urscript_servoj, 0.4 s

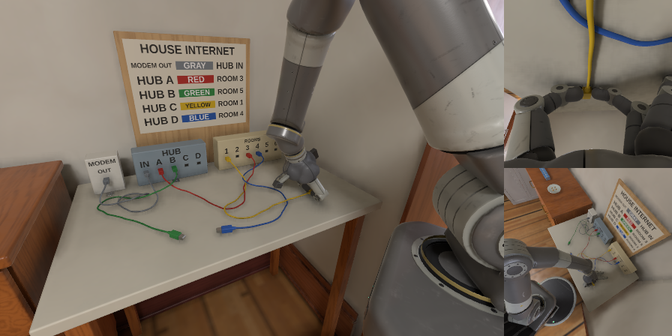R joints -22 30 -44 128 -30 35 17, 416 -253 826, -14 -49 -86, 91 -40 8, 12, tips 0 -20 156, 30 125 157, 0 16 160, -30 124 157. Torso joints 661. Base. Camera 164 402 1223, 55 -72 -42, -79 -61 1
servoj([-0.3833, 0.5240, -0.7596, 2.2346, -0.5229, 0.6109, 0.2968])
rq_move(234)
set_thumb([0.000, -0.020, 0.156])
set_index([0.030, 0.125, 0.157])
set_middle([0.000, 0.016, 0.160])
set_ring([-0.030, 0.124, 0.157])
set_torso([0.661])
set_base([0.000, 0.000, 0.0000])

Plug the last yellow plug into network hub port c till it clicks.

servoj([-0.3857, 0.5339, -0.7601, 2.2351, -0.5200, 0.5988, 0.3084])
rq_move(255)
set_thumb([0.000, -0.004, 0.148])
set_index([0.030, 0.116, 0.165])
set_middle([0.000, -0.012, 0.143])
set_ring([-0.030, 0.111, 0.168])
set_base([0.000, 0.000, 0.0001])
